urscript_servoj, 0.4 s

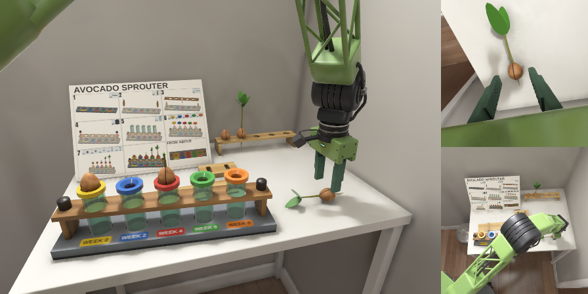R joints 18 47 96 -3 33 33, 880 -269 55, 5 -5 -100, 74 67 0, 54. Torso joints 680. Base. Camera 261 -266 402, 83 40 -40, 43 -90 -1
servoj([0.3085, 0.8203, 1.6815, -0.0595, 0.5808, 0.5749])
rq_move(123)
set_torso([0.680])
set_base([0.000, 0.000, 0.0000])

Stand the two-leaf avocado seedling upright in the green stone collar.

servoj([0.3074, 0.8496, 1.6845, -0.0749, 0.5426, 0.5987])
set_base([0.000, 0.000, 0.0002])
